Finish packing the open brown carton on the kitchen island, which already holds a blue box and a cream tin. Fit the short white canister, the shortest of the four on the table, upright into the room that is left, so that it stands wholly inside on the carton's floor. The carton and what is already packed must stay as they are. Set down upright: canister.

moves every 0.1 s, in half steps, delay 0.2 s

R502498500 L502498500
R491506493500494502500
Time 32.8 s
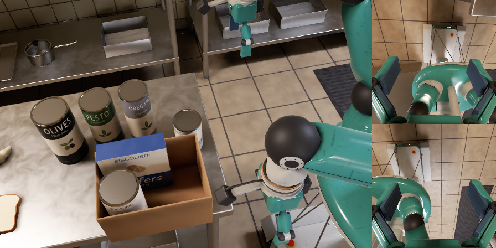C552 R524648430500600500482500598096e590616438 L528657317500600500482500598096e596620307

R472520482499484506500
R456534469499476510500
R443544461497472510500
R439548459497472510500
R436548456497470510500
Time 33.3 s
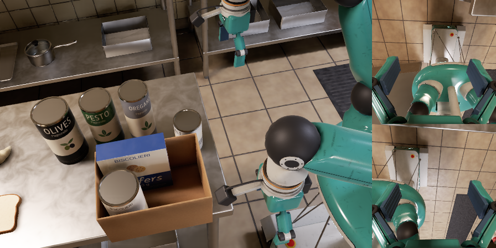C552 R516654425495600499469500595096e588617437 L528657317500600500482500598096e596620307

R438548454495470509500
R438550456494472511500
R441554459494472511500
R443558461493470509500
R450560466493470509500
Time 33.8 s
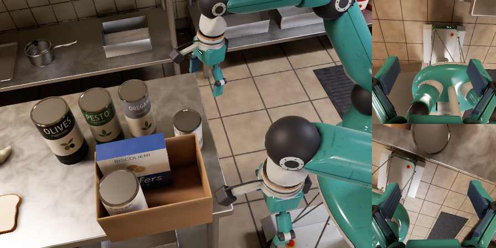C552 R499668412488599492444500583096e576621432 L528657317500600500482500598096e596620307

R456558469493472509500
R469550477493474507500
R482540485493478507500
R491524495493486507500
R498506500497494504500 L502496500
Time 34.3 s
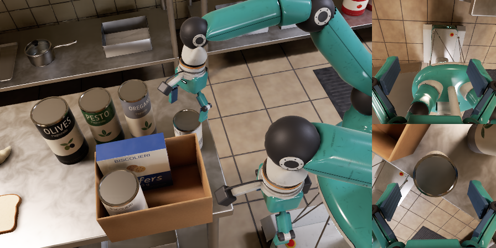C552 R487686403485597481423500563096e566628430 L528657317500600500482500598096e596620307

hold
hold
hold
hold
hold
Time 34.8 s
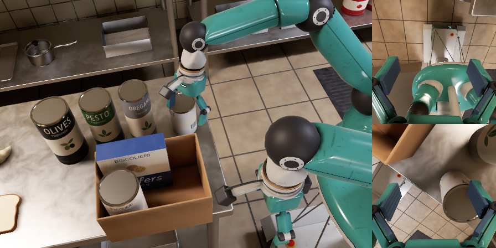C552 R486687403484597480421500561096e566628430 L528657317500600500482500598096e596620307

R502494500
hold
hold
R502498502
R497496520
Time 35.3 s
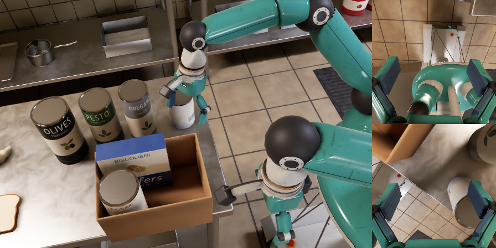C552 R487686403484597480421500561096e566628431 L528657317500600500482500598096e596620307

R492492543
R487492563
R485496573
R485504577
R486512571
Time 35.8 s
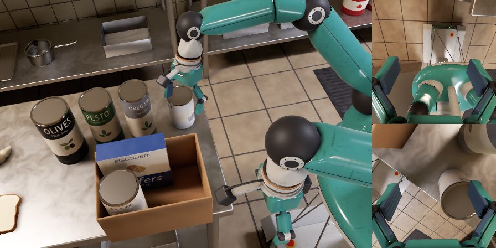C552 R484685414484597480421500561096e565630433 L528657317500600500482500598096e596620307

R491522549
R494532525
R499542510
R501550504
R502542502
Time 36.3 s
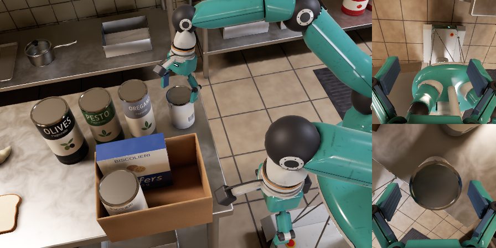C552 R481692427484597480421500561096e562634439 L528657317500600500482500598096e596620307

R502528500
R502512498
hold
hold
R500498500500500500460
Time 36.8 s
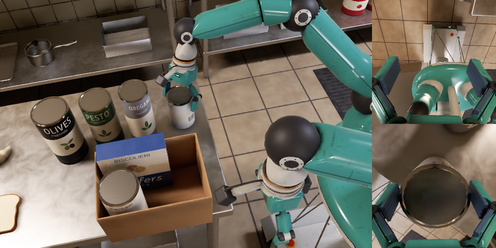C552 R481701427484597480421500561096e561635440 L528657317500600500482500598096e596620307

R500498500500500500460
R502500500500500500460
R502498500500500500460
R502498500500500500460
R502498500498500500490
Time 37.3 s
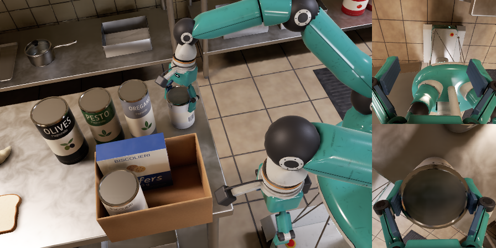C552 R481701427484597480421500561078e561635440 L528657317500600500482500598096e596620307

R502498500498500500490
R502498500500500500490
hold
hold
hold
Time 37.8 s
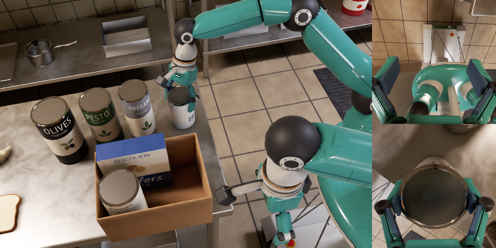C552 R481701427484597480421500561078e562635440 L528657317500600500482500598096e596620307

hold
R502494500 L502494500
R502480500e500484500 L502480500e500484500
R502462500e500466500 L500464500e500466500
R500444500e500456500 L502450500e498458502
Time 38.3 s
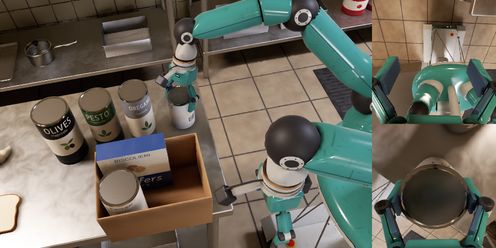C552 R481700427485597480421500561078e562634440 L528655317500600500482500598096e596619307

R502440500e502456498 L504448501e498460502
R502446500e502458500 L502452500e500460502
R502450500e502458500 L502456500e500460500
R502452500e500460500 L502458500e500460500
R502462500e500460500 L502466500e502460498
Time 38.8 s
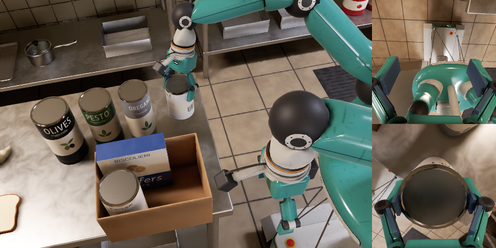C552 R481688428484597480421500561078e562624440 L528644317500600500482500598096e595610307

R502478500e500472502 L502480500e505468497
R502492500
L502498498
hold
hold
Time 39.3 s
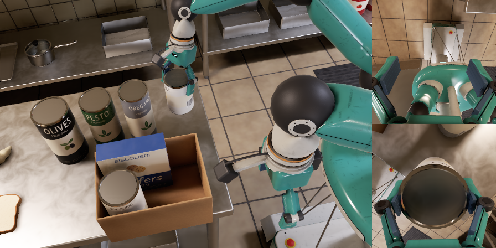C552 R481683427484597480421500561078e561616440 L528638318500600500482500598096e596601307

R507472483500508500500
R511454465500516500500
R516438448500520502500
R517428438500522502500
R518426434500524500500
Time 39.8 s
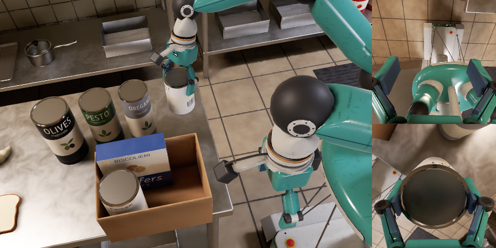C552 R482675421482597481428500569078e565612437 L528638317500600500482500598096e596601307

R518430432498524500500
R519436428500524500500
R519444424500524500500
R518456416498524500500
R517468412498524500500
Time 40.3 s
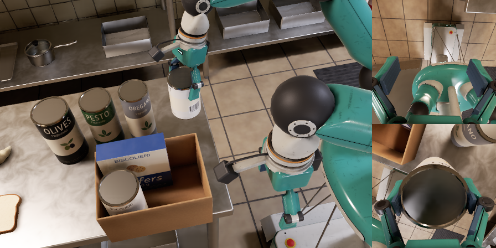C552 R487658401478597486446500584078e569606428 L528638317500600500482500598096e596601307

R515482409500524500500
R512490407500524500500
R504496406500524500500
R495500408500524500500
R482504416498524502500
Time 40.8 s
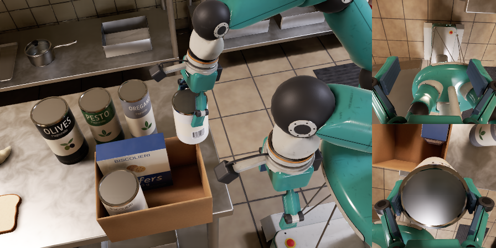C552 R491655378476597491465500594078e569606418 L528638317500600500482500598096e596601307

R472504429498522502500
R471502449500518500500
R474500468500514500500
R486496486500508502500
hold
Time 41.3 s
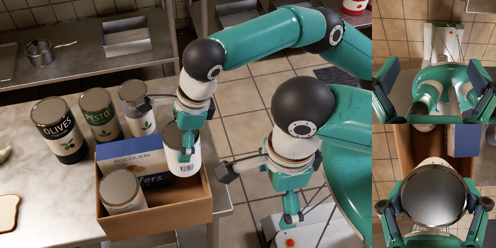C552 R484657358475597497486500599078e558620396 L528638317500600500482500598096e596601307

hold
hold
R502518500
R502546502
R502568502
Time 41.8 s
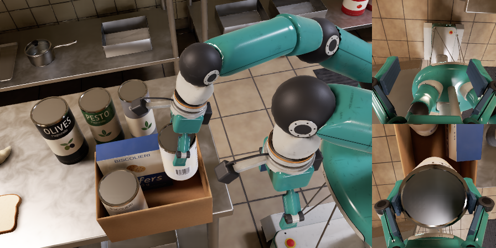C552 R483657358474597497487500599078e558620395 L528638317500600500482500598096e596601307

R504582503
R504592501
R504592501
R504582501
R504570501
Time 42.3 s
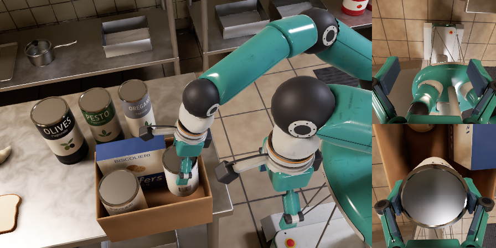C552 R483681358474597497487500599078e558618400 L528638317500600500482500598096e596601307

R504554501
R504540501
R502524500
R502512500500502500500
R502502500
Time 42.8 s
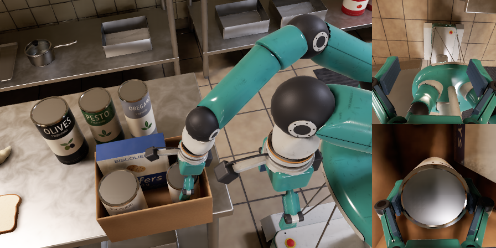C552 R483699358474597497486500599078e555622401 L528638317500600500482500598096e596601307

hold
hold
R502500500500500500518
hold
hold
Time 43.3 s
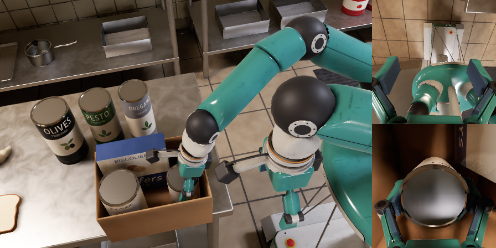C552 R483700358474597497487500599078e554623400 L528638317500600500482500598096e596601307

hold
hold
hold
R502492500
R502472500
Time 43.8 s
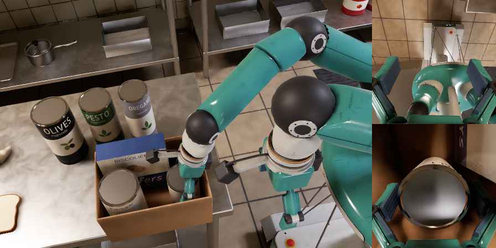C552 R483701358474597497487500599096e554623400 L528638317500600500482500598096e596601307

R502448500
R502420500
R502400500
R502394500
R502396502
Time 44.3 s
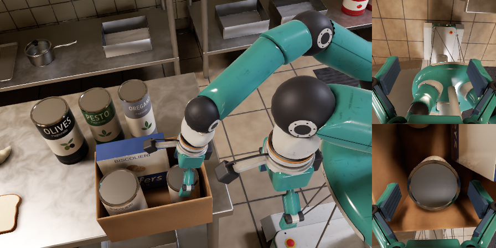C552 R483687358474597497487500599096e556620401 L528638317500600500482500598096e596601307

R507402505
R512414512
R521438523
R526464528
R517484519
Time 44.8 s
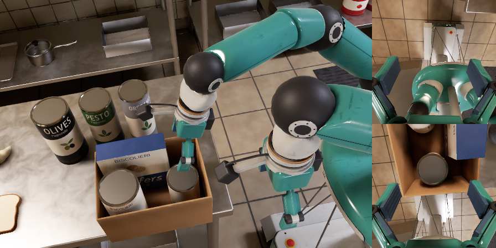C552 R485662360474597497487500599096e560616400 L528638317500600500482500598096e596601307

R505494507
hold
hold
hold
hold
